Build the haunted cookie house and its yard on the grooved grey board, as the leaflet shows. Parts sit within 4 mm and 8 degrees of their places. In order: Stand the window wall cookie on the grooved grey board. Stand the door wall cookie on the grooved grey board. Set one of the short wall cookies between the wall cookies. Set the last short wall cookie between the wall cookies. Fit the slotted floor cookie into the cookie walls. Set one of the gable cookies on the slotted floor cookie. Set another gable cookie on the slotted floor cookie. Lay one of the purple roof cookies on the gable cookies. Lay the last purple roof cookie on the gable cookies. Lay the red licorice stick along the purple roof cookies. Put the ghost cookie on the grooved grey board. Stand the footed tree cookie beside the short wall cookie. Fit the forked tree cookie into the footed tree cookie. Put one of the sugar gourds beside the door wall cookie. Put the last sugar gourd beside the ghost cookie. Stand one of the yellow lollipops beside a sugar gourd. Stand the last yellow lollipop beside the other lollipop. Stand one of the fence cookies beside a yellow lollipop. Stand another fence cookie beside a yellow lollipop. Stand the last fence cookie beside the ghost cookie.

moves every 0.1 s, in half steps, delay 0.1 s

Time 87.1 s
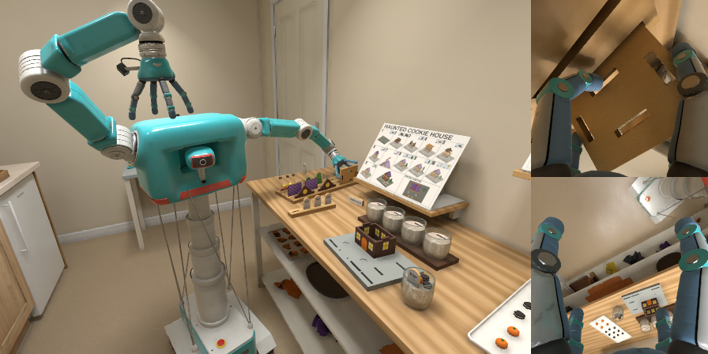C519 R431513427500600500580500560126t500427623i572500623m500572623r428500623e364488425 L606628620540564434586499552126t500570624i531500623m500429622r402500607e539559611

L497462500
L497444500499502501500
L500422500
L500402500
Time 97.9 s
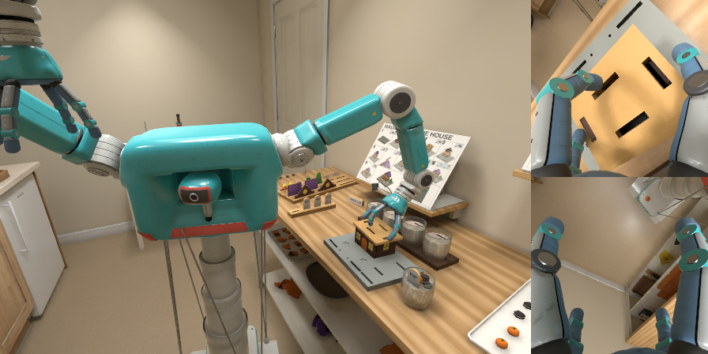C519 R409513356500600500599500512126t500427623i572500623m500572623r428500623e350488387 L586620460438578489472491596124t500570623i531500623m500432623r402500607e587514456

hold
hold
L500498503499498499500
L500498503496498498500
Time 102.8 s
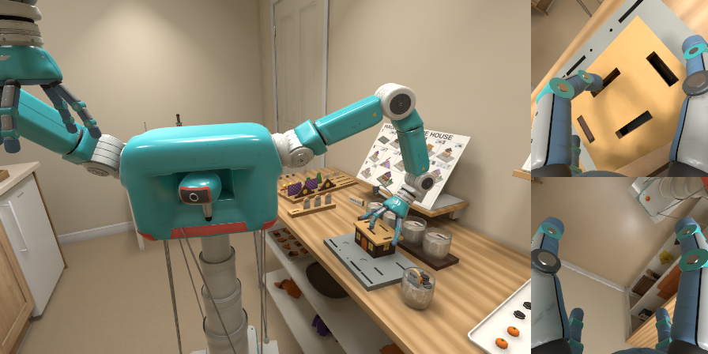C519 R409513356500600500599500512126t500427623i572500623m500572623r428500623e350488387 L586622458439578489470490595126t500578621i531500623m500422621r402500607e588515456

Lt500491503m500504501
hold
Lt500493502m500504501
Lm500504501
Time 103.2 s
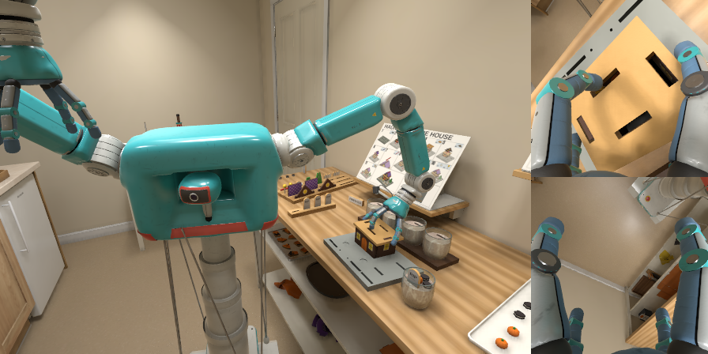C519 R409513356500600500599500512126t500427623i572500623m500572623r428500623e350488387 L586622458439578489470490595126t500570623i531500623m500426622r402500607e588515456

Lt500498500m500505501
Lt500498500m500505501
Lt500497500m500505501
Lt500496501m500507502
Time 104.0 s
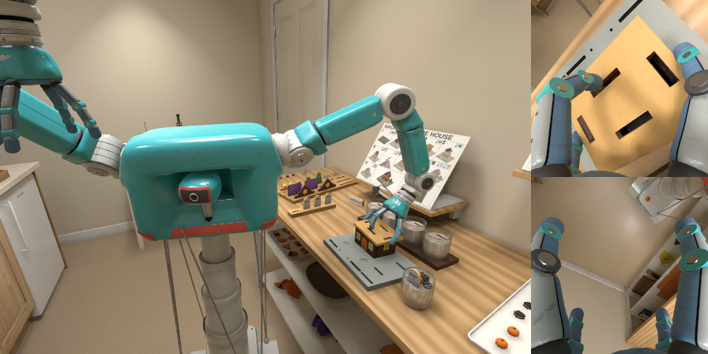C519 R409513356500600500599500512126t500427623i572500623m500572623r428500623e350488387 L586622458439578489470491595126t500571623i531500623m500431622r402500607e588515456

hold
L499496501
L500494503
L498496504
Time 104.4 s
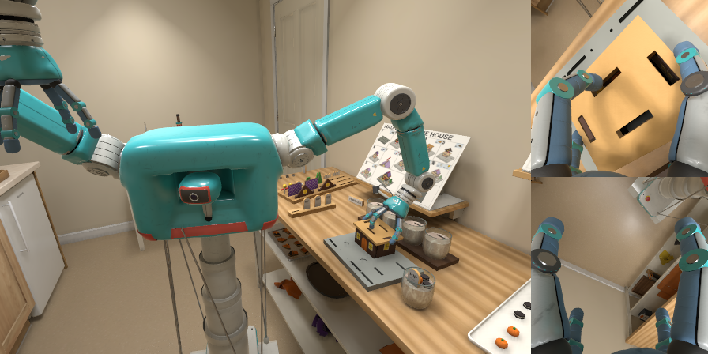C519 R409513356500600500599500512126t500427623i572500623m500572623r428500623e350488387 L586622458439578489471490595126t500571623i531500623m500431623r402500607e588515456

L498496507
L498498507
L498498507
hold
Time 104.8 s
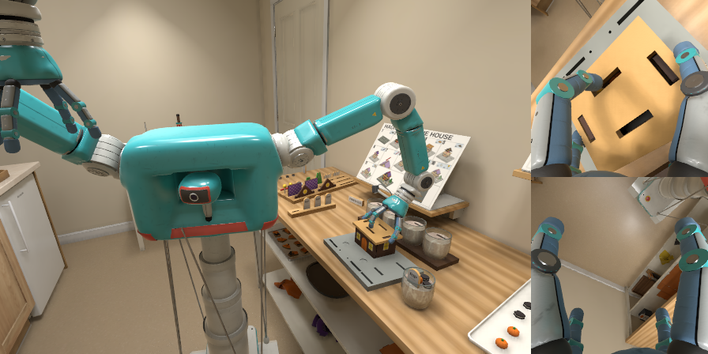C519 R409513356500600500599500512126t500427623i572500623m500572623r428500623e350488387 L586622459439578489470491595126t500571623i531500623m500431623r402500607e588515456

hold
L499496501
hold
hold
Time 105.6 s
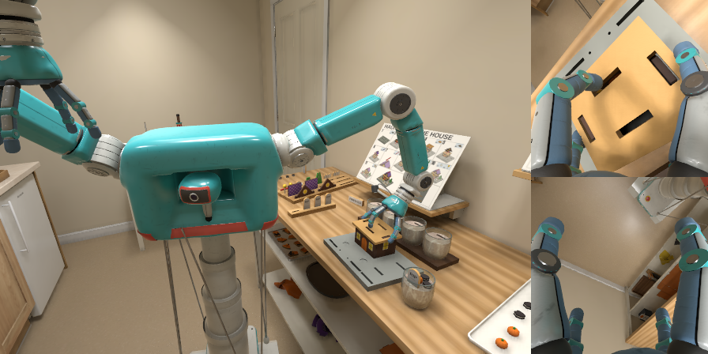C519 R409513356500600500599500512126t500427623i572500623m500572623r428500623e350488387 L586622459439578488470491595126t500571623i531500623m500431623r402500607e588515456

L500500503497500500500
L500498503496500501500
L500498500
L500500500
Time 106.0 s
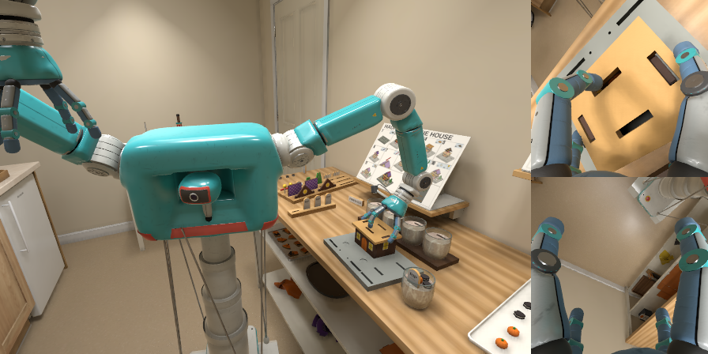C519 R409513356500600500599500512126t500427623i572500623m500572623r428500623e350488387 L586622460438578486471493595126t500571623i531500623m500431623r402500607e588515457

L500500500497500500500
hold
L501498501497502500500
L500498503497502500500
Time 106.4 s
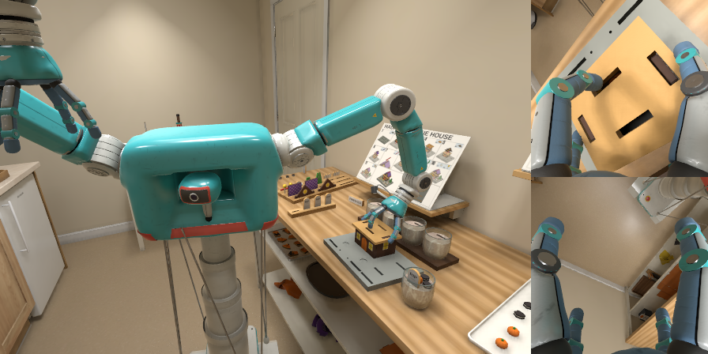C519 R409513356500600500599500512126t500427623i572500623m500572623r428500623e350488387 L586622460438577485471495596126t500571623i531500623m500431623r402500607e588516457

L500500503497500500500
hold
L500498500497500500500
L500498500
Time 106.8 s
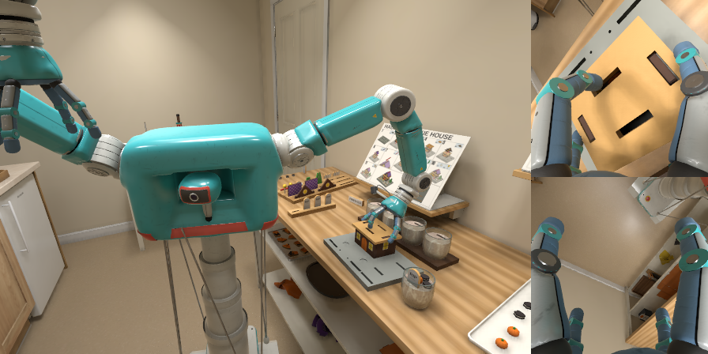C519 R409513356500600500599500512126t500427623i572500623m500572623r428500623e350488387 L586623460438577484471497596126t500571623i531500623m500431623r402500607e588516458

L499498501499500501500
hold
hold
hold
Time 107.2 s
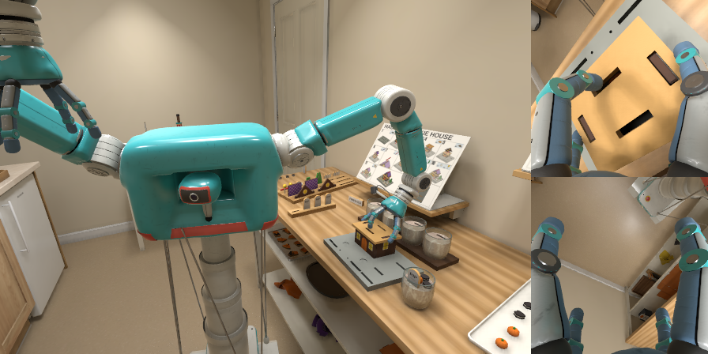C519 R409513356500600500599500512126t500427623i572500623m500572623r428500623e350488387 L586623460438577484471497596126t500571623i531500623m500431623r402500607e589517458

Lt500509497m500494499
Lm500493498
Lt500509496m500491497
hold
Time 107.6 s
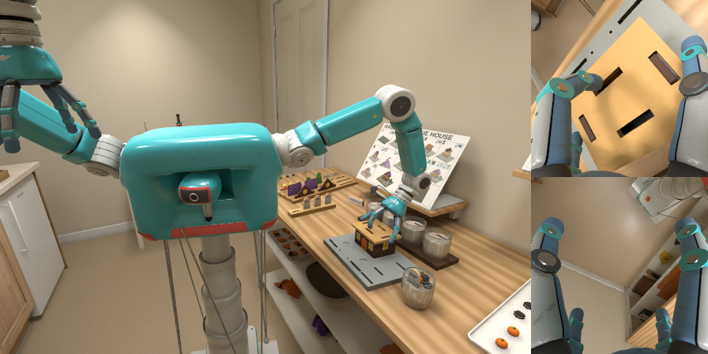C519 R409513356500600500599500512126t500427623i572500623m500572623r428500623e350488387 L586623460438577484471497596126t500580620i531500623m500425621r402500607e589517458

Lt500500499m500497500
Lt500497501m500499500
hold
hold
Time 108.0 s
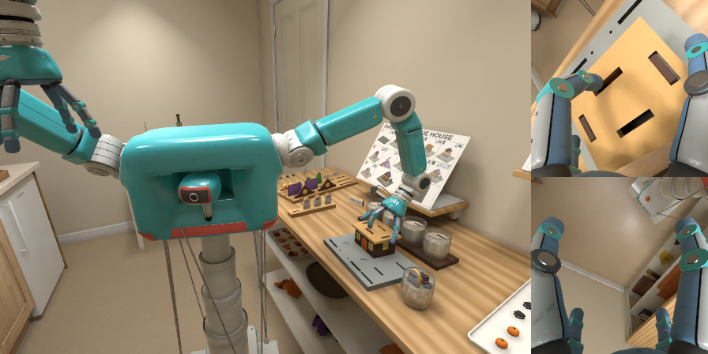C519 R409513356500600500599500512126t500427623i572500623m500572623r428500623e350488387 L586623460438577484471497596126t500579620i531500623m500422621r402500607e589517458

hold
L501482501
L501462501
L499446501
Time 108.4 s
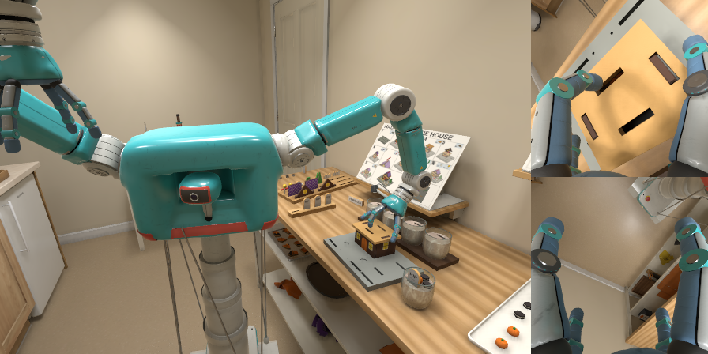C519 R410513356500600500599500512126t500427623i572500623m500572623r428500623e350488387 L586619460438577483471497596126t500578621i531500623m500422620r402500607e587514456

L499436501
L500430500
L499430501
L499440501
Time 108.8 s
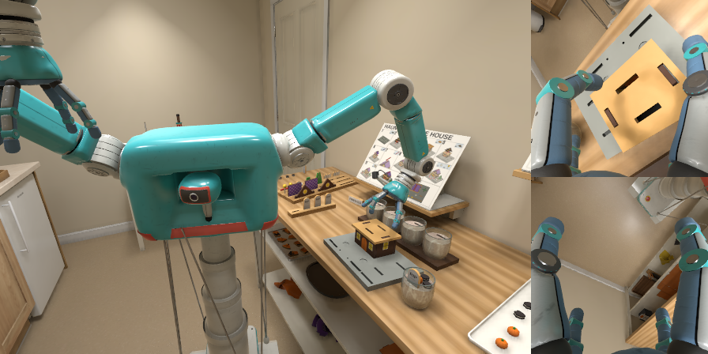C519 R409513356500600500599500512126t500427623i572500623m500572623r428500623e350488387 L586605460438577483471497596126t500578621i531500623m500422620r402500607e581504450

L499454501
L500474500
hold
hold
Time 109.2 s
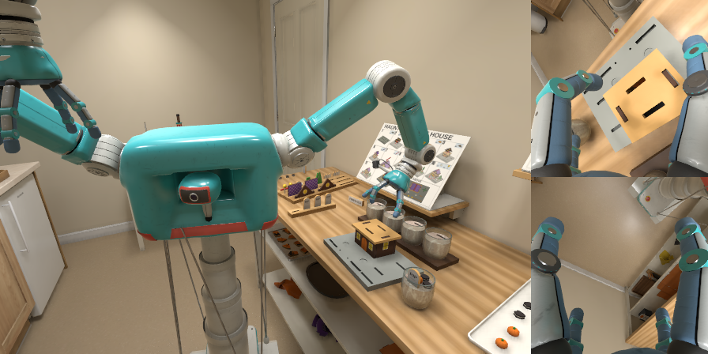C519 R409513356500600500599500512126t500427623i572500623m500572623r428500623e350488387 L586599460438577483471497596126t500578621i531500623m500422620r402500607e579501448

hold
hold
B500500504
B500500512
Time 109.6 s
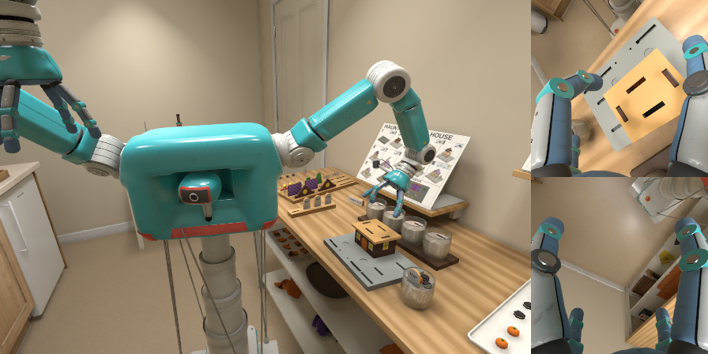C519 R410513356500600500599500512126t500427623i572500623m500572623r428500623e350488387 L586599460438577483471497596126t500578621i531500623m500422620r402500607e579501449

B500500523
L500498506 B501501532
L500498506 B501502540
R503498497 B501502547
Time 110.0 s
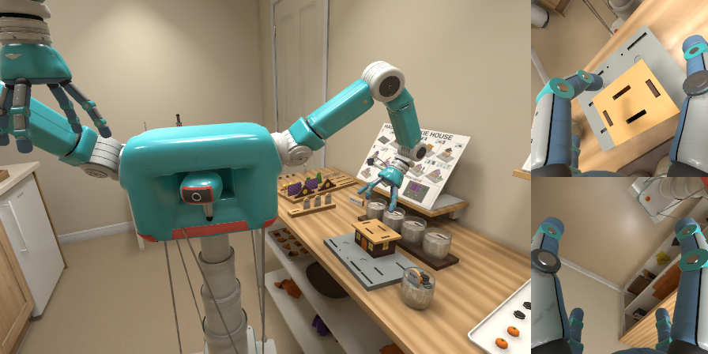C519 R417513353500600500598500520126t500427623i572500623m500572623r428500623e355488379 L584599471440577478463497593126t500578621i531500623m500422620r402500607e578501459

L500498500 B500503555
B501504561
B501506566
B501507572
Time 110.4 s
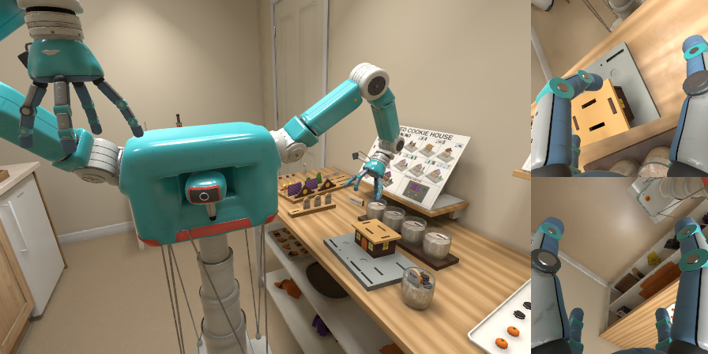C519 R434513349500600500593500537126t500427623i572500623m500572623r428500623e369488364 L578599494444577468448497585126t500578621i531500623m500422620r402500607e574501481

B501508576
R500498503 L498498504 B501510578
B501512577
B501514580
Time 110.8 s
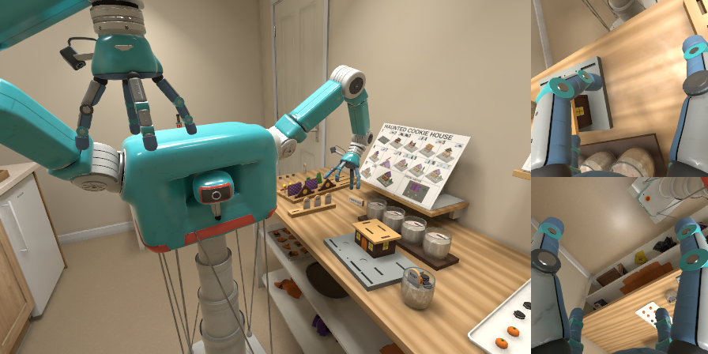C519 R457513348500600500582500557126t500427623i572500623m500572623r428500623e390488347 L564599522453577456429497571126t500578621i531500623m500422620r402500607e563501508

B501516581
B502518578
B502520578
L500498500 B503521576
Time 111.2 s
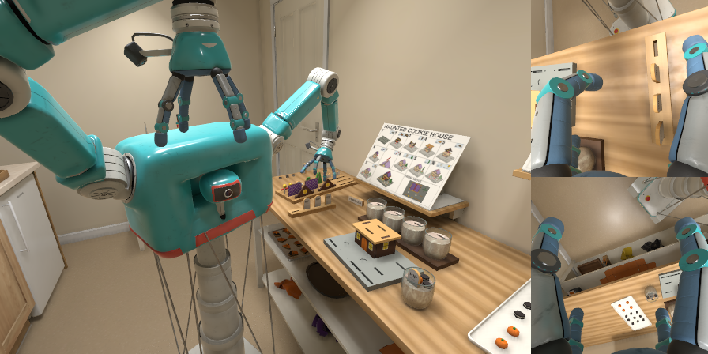C519 R481513352500600500566500575126t500427623i572500623m500572623r428500623e416488335 L543599547465577446415497552126t500578621i531500623m500422620r402500607e545501533

B504523572
B506525567
B506526556
B505527543
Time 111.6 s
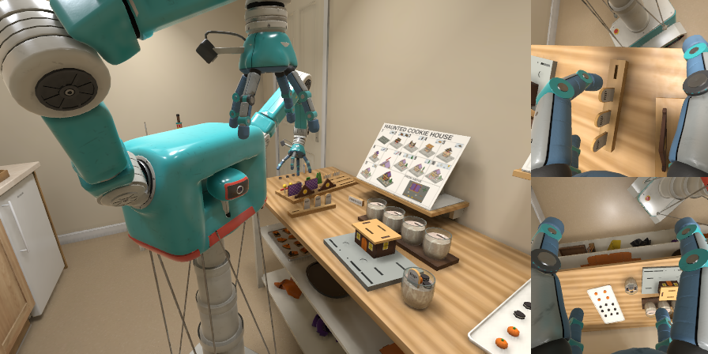C519 R503513361500600500547500588126t500427623i572500623m500572623r428500623e443488330 L519599565478577440405497531126t500578621i531500623m500422620r402500607e525501552

L503496497 B504528537
B503529536
B502530529
R500498500 B502531524
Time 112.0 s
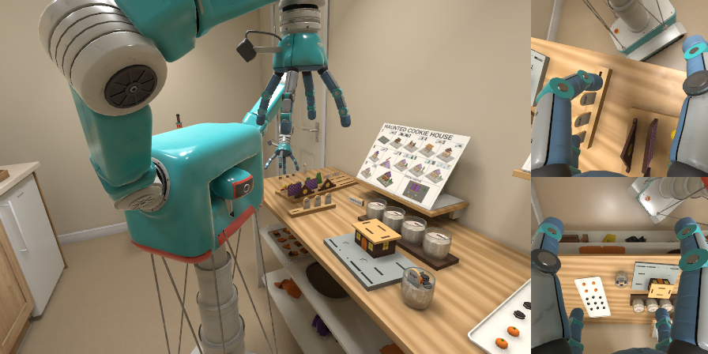C519 R512513366500600500538500593126t500427623i572500623m500572623r428500623e456488329 L508599571484577438402497521126t500578621i531500623m500422620r402500607e514501559

B501531519
B501532507
hold
R499498499 L500498500
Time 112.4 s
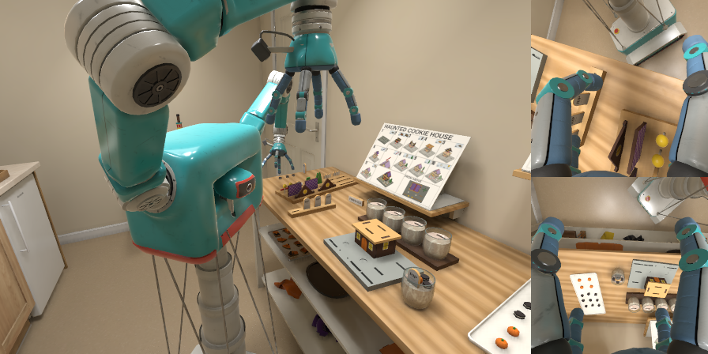C519 R516513368500600500534500594126t500427623i572500623m500572623r428500623e461488329 L504599572487577437402497518126t500578621i531500623m500422620r402500607e511501560

hold
hold
hold
L500478508501502499500t500495502i498500500m500507503r508500507 B500500500
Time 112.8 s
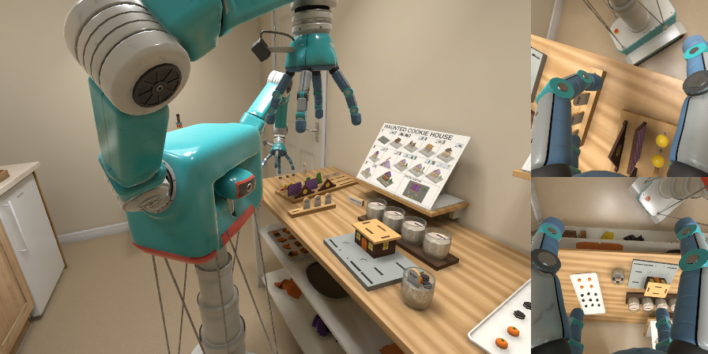C519 R515513368500600500534500594126t500427623i572500623m500572623r428500623e461488329 L504599572487577437402497518126t500578621i531500623m500422620r402500607e511501560

L502462523503506495500t500484503i494500500m500516503r535500517
L508472554505514488500t500483502m500517502r536500515
L511492587507522481500t500487501i494500500m500513501
L513504604508526476500t500492500i494500500m500511500r517500502
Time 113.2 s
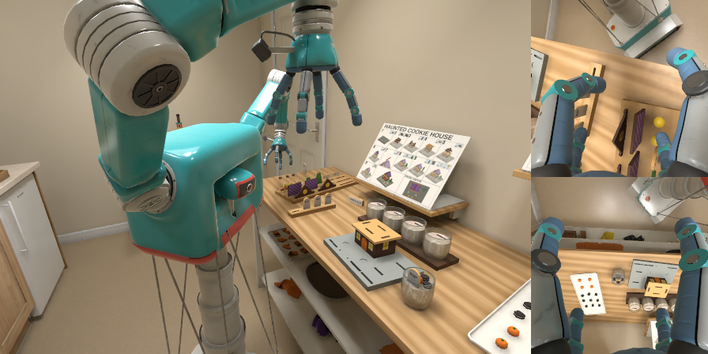C519 R515513367500600500535500594126t500427623i572500623m500572623r428500623e460488329 L506594583487580442404505528108t500561623i526500623m500439623r436500623e510502562

L513508607510528478500t500494500m500511500r514500501
R500498500 L513510604511528479500t500494500m500511500r513500501
L513512604511528479500t500491500m500511500r512500500
L514512603511528479500t500488500m500511500r511500500
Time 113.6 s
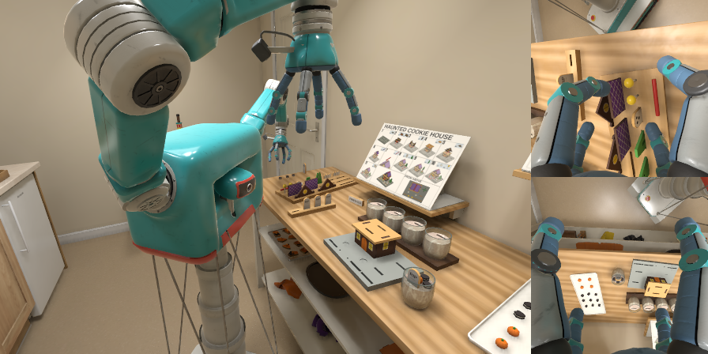C519 R515513367500600500535500594126t500427623i572500623m500572623r428500623e460488329 L509597606489586450414517548087t500553624i521500624m500452623r451500624e506513572

L517510600511530479500t500488500m500512500r511500500
L521508589512530481500t500489500m500512500r512500500
L526508576512530481500t500488500m500512500r512500500
L533510561514530482500t500487500m500513500r512500500
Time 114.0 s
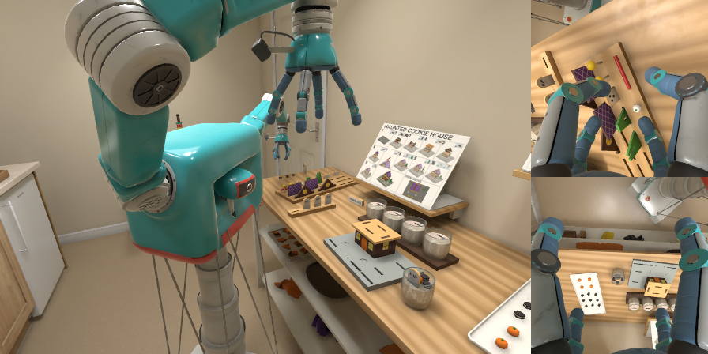C519 R515513368500600500535500594126t500427623i572500623m500572623r428500623e460488329 L513600625491591459430523568059t500538624i521500623m500465624r464500624e501528580

L539510546514530482500t500487500m500513500r513500500
L545508529512532484500t500487500m500506500r512500500
L550508514514532485500t500493499m500506499r506500499
L558510496514532485500i497500499m500504499r503500499
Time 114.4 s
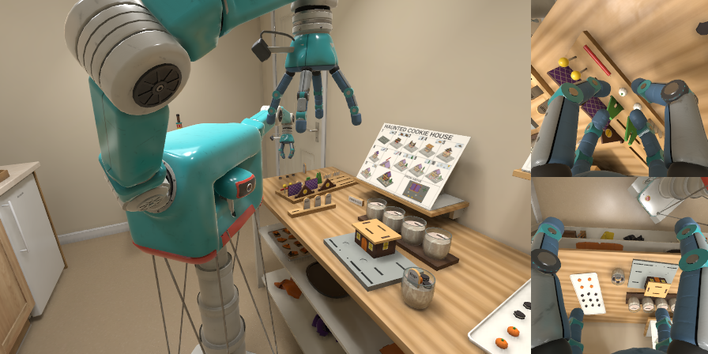C519 R515513368500600500535500594126t500427623i572500623m500572623r428500623e460488329 L523603632493595469451524584033t500523624i521500623m500476624r477500624e501537582

L563508481513532488500t500498500i499500500r502500500
L571510463513534488500m500502500
L576510450513534488500t500499500i501500500
L580508439515534489500r501500500
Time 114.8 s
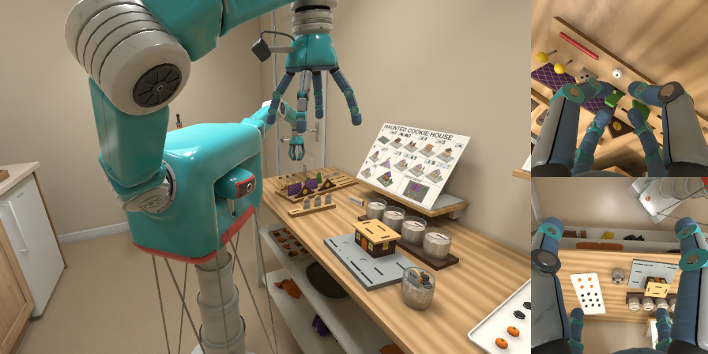C519 R515513368500600500535500594126t500427623i572500623m500572623r428500623e460488329 L538606625495598480476518595028t500521623i520500623m500479623r479500623e505527579

L581508435513532491500
L584508432513534491500
L583510431513534494500
L582514432513532494500
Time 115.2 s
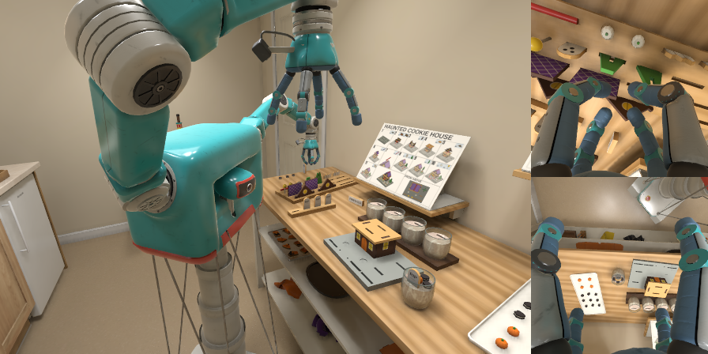C519 R516513368500600500535500594126t500427623i572500623m500572623r428500623e461488329 L556608611497600491502509600028t500521623i521500623m500479623r479500623e506523577

R497498500 L580522434513532494500
L567544446512528495500
L547562463509520498500
L525562480504510499500
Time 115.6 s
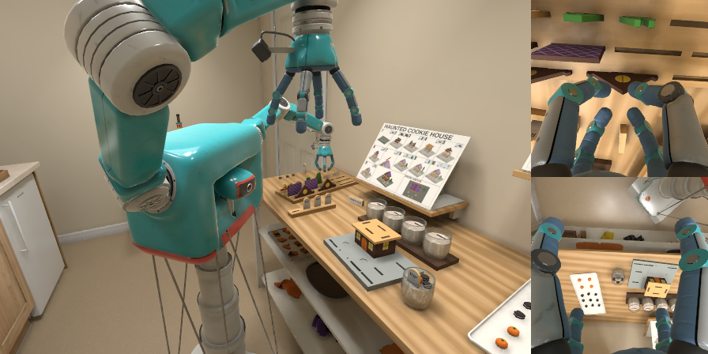C519 R515513368500600500535500594126t500427623i572500623m500572623r428500623e461488329 L571618600499600499522501597028t500521623i521500623m500479623r479500623e509533578

L507546493
L499522501
L497506503
hold
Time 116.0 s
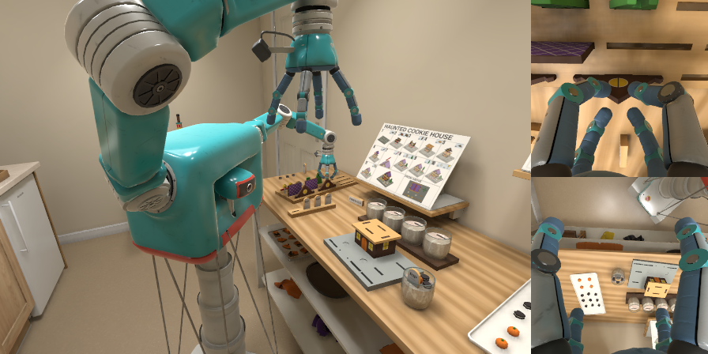C519 R515513368500600500534500594126t500427623i572500623m500572623r428500623e461488329 L572624599500600500523500597028t500521623i521500623m500479623r479500623e510538579

hold
L499508496501502501500
L499518493501504501500
L499522496
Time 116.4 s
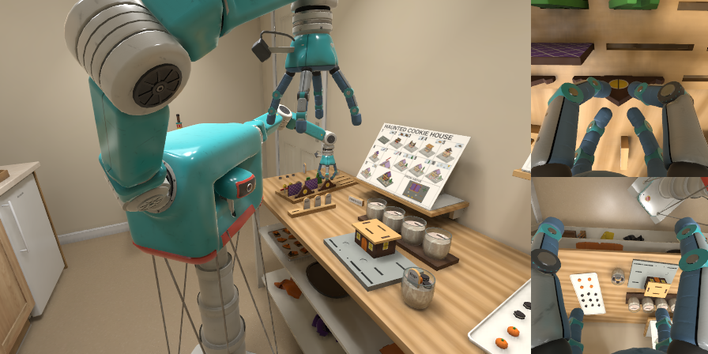C519 R515513368500600500534500594126t500427623i572500623m500572623r428500623e461488329 L572626598499600500525500597028t500521623i521500623m500479623r479500623e511540579

L500518500
L500510500
hold
L499498501
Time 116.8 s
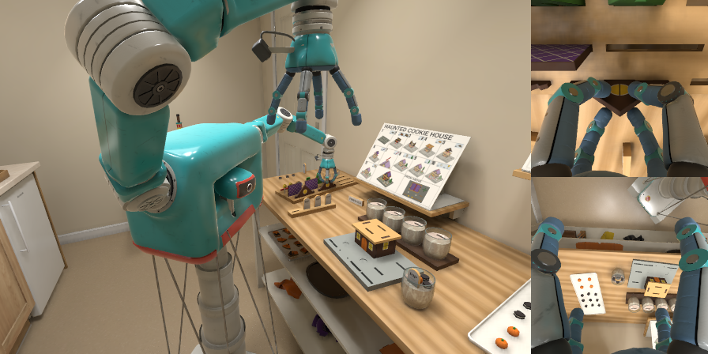C519 R515513368500600500534500594126t500427623i572500623m500572623r428500623e461488329 L572629598499600500525500597028t500521623i521500623m500479623r479500623e511542579

hold
Lt500496500i496500500m500504500r505500500
Lt500495500i495500500m500505500r506500500
Lt500495500i495500500m500505500r506500500
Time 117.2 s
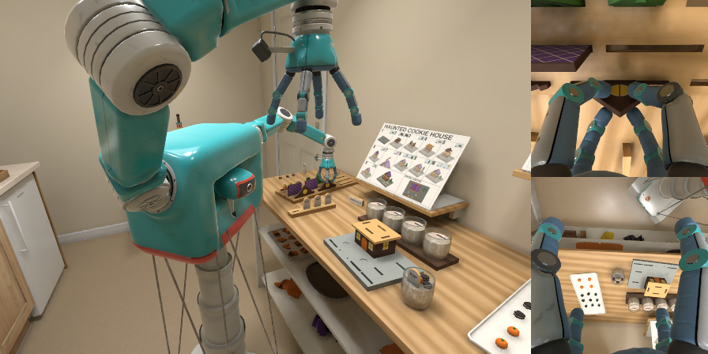C519 R515513368500600500534500594126t500427623i572500623m500572623r428500623e461488329 L572629598499600500525500597022t500518623i518500623m500482623r482500624e511542579

Lt500495500i495500500m500505500r506500500
Lt500495500i495500500m500505500r506500500
Lt500495500i495500500m500505500r506500500
Lt500499500i494500500m500506500r502500499
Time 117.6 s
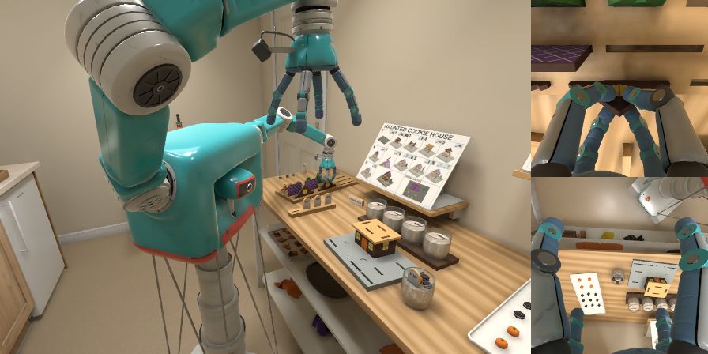C519 R515513368500600500534500594126t500427623i572500623m500572623r428500623e461488329 L572629598499600500525500597012t500513624i513500624m500487624r487500624e511542579

Lt500498499i498500499m500503499r504500498
Lt500495497i493500496m500507496r509500495
Lt500494497
L500496500
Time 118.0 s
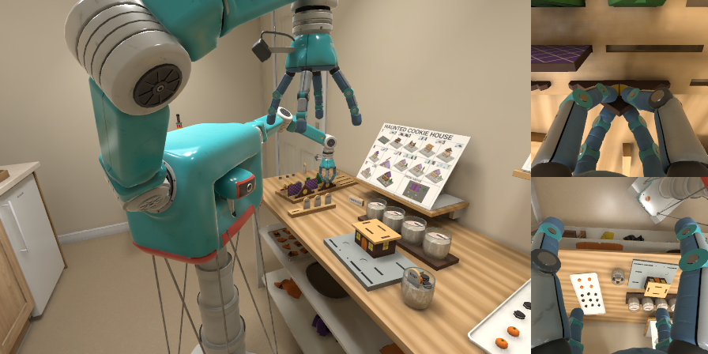C519 R515513368500600500534500594126t500427623i572500623m500572623r428500623e461488329 L572629598499600500525500597010t500512623i512500623m500488623r489500623e511542579

L499486499
L499474499
L499468501
L500464500
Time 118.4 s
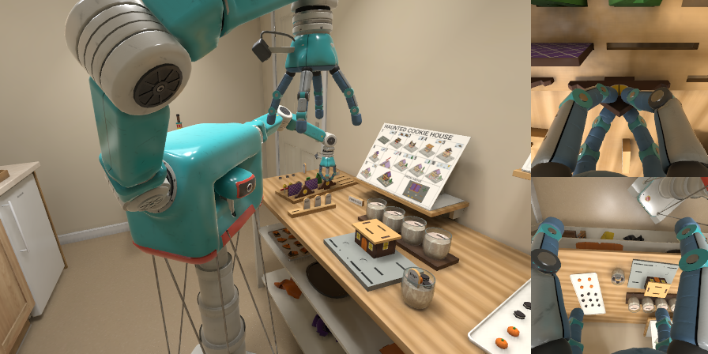C519 R515513368500600500534500594126t500427623i572500623m500572623r428500623e461488329 L572625598499600500525500597010t500512623i512500623m500488623r489500623e510539579

L499444499
L499422493500504500500
L501406475500510500500
L504408451500518500500
